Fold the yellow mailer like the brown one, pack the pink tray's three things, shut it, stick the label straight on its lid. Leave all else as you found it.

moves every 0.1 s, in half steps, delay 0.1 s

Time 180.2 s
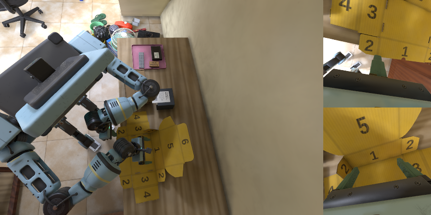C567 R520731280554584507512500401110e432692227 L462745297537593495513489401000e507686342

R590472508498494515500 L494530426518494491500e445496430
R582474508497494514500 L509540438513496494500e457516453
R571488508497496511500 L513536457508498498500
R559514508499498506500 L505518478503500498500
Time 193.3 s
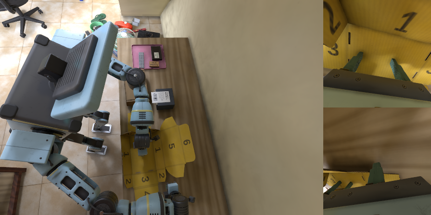C567 R544748235489594533513534407000e474694225 L503753286499600500515500401079e493684361

R499510530539502509500
R489506537543502510500
R480504546545504510500
R474506528533504507500
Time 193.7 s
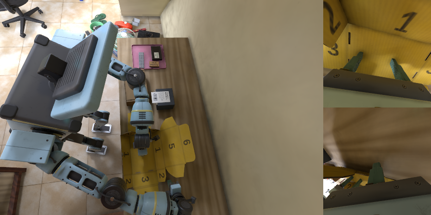C567 R543749243484579559508561421000e478697232 L503753286499600500515500401079e493684361

R472502506514502503500
R470498499506500501500
R468500499504500502500e457514447
R468506499504500496500
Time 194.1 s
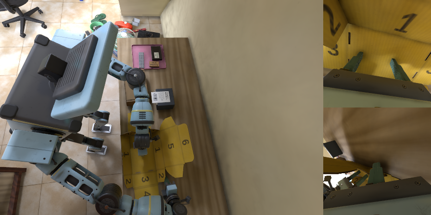C567 R537748245484571569505570429000e470702221 L503753286499600500515500401079e493684361

R466510501504500482500
R468500501505500469500
R470492501503500466500
R473488508497502462500
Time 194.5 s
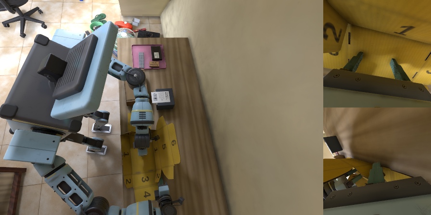C567 R529749245495570571516571431000e453706207 L503753286499600500515500401079e493684361

R473486516489504459500
R476486528483506459500
R486490545475510466500
R497498558470512476500
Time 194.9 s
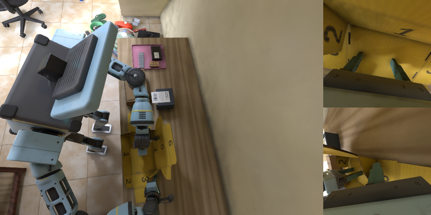C567 R523746250519575563532556423000e438704197 L503753286499600500515500401079e493684361

R505508564469510493500
R513514559472510506500e550498524
R518516551477508512500
R517514533485504511500
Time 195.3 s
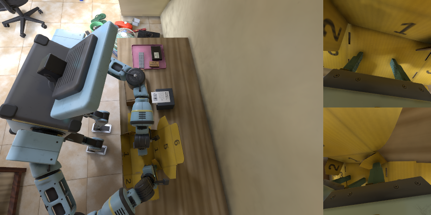C567 R524747263527586543528536411000e446704201 L503753286499600500515500401079e493684361

R509510515493502507500
R504504504
hold
hold
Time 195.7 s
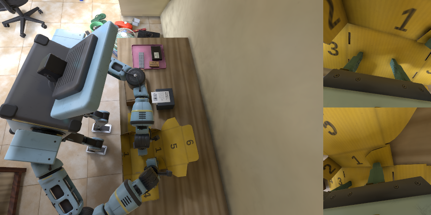C567 R526748266524589538525532409000e449704203 L503753286499600500515500401079e493684361

hold
hold
R506504499
R506506499
hold
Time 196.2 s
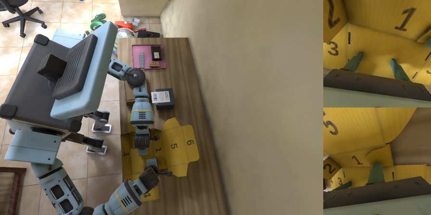C567 R526748266524589538525532409000e449704203 L503753286499600500515500401079e493684361

R502502498500500502500
R502502498
R500504496
R478504482
